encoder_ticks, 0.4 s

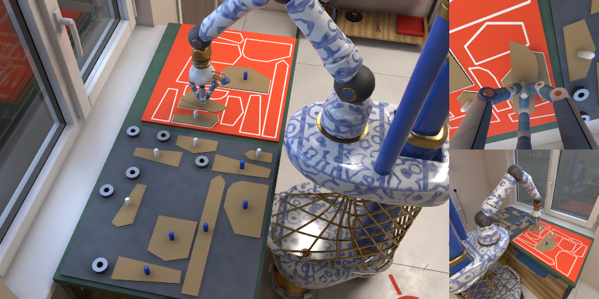R joints 18 38 9 101 -7 41 -46, 523 -86 94, -1 1 -100, 76 65 0, 9, tips 0 -13 145, 11 6 146, -11 6 146. Torso joints 520. Base. Camera 229 1014 1233, 12 -61 -78, -98 -20 0
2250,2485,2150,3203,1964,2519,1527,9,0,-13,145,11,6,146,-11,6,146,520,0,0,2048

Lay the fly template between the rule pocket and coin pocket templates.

2386,2545,2197,3091,1909,2578,1239,0,0,2,138,-7,-4,134,7,-4,134,520,0,0,2048
